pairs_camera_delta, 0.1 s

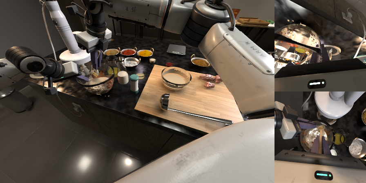R -206 -132 464, -34 50 80, 46 -65 61, 11. L -300 -66 524, 8 10 99, -96 27 5, 11. Base. Head -22 47. Camera 401, 0 -68 -73

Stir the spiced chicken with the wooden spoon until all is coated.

R: position x=-9 y=-8 z=-2 rotation rx=+0.3 ry=-0.1 rz=+0.2 grip=-2 | L: position x=+1 y=-1 z=-2 rotation rx=+0.3 ry=+0.9 rz=-0.7 grip=-11 | base forward=+0 left=+0 turn_left=+0.0
